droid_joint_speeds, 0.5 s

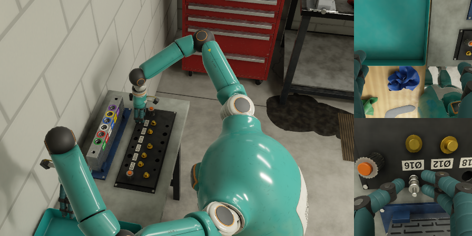R joints 127 83 -116 105 108 -67 -54, 481 -318 36, -1 2 -100, -6 100 2, 23, tips 0 -21 145, 12 19 146, -12 20 146. L joints 137 74 -78 84 -62 114 -44, 469 257 335, 0 0 -100, 0 -100 0, 126, tips 0 75 145, 12 -74 147, -12 -74 147. Torso joints 428. Base. Camera 42 757 1305, 17 -65 -74, -97 -24 -1

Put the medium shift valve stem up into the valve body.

[0.00, 0.00, 0.00, 0.00, 0.00, 0.00, 0.00, 0.90, 0.000, 0.015, -0.002, 0.000, 0.000, 0.000, 0.000, -0.016, -0.005, 0.00, 0.00, 0.00, 0.00, 0.00, 0.00, 0.00, 0.00, 0.000, 0.000, 0.000, 0.000, 0.000, 0.000, 0.000, 0.000, 0.000, 0.000, 0.000, 0.000, 0.000]
